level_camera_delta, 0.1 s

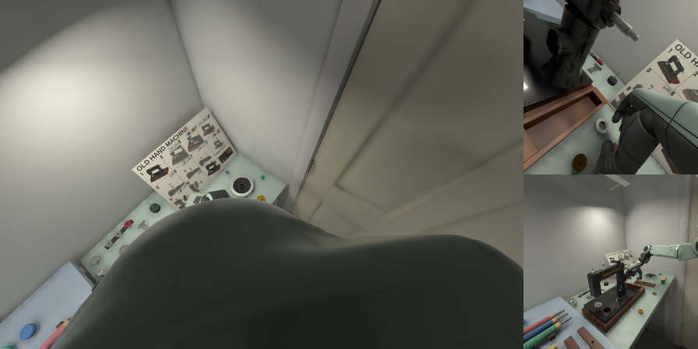R -273 928 291, 2 100 2, -94 1 35, 23, tips 22 27 129, 22 86 131, 8 52 90, -14 48 80. Base. Camera 982, 0 88 47, 100 0 0

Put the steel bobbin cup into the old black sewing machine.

R473514502499509502500t500500500i501499499m500500500r500500501 B500500500
